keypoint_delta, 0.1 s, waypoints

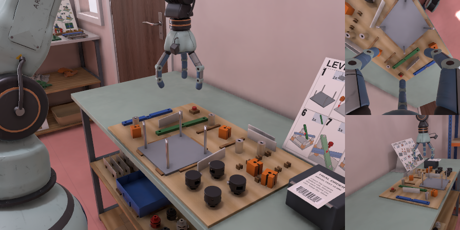R 16 300 880, 0 100 0, -75 0 66, 107, tips 0 -64 147, 52 30 147, -52 30 147. Base. Camera 517, -1 42 91, 100 3 0

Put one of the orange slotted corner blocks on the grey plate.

R536537505478499521524500481t500513500i484490500m516490500 B500500500
